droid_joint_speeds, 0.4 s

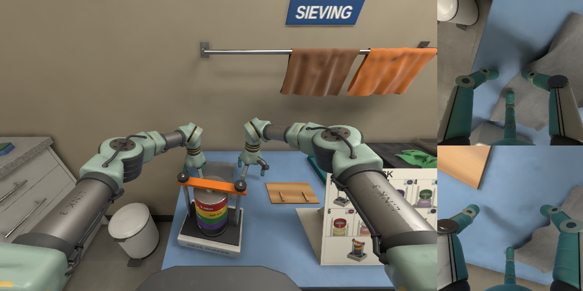R joints 93 13 -116 54 -97 84 104, 636 -138 839, 0 0 -100, 1 100 0, 114, tips 0 -66 147, 56 33 147, -56 32 148. L joints 87 8 -110 45 -103 87 -21, 644 104 815, 0 -1 -100, 85 -53 0, 46, tips 0 31 146, 26 -15 147, -27 -16 146. Torso joints 334. Base. Head 0 36. Camera 114 0 1385, 81 0 -59, 0 -100 0

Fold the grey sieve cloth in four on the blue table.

[0.00, -0.01, 0.00, 0.00, 0.00, 0.00, 0.01, 0.19, 0.000, 0.006, -0.001, -0.006, -0.003, 0.000, 0.004, 0.000, 0.000, 0.00, 0.00, 0.00, 0.00, 0.00, 0.00, 0.00, 0.66, 0.000, 0.000, 0.000, 0.003, 0.000, 0.000, 0.000, 0.000, 0.000, 0.000, 0.000, 0.000, 0.000, 0.00, 0.00]
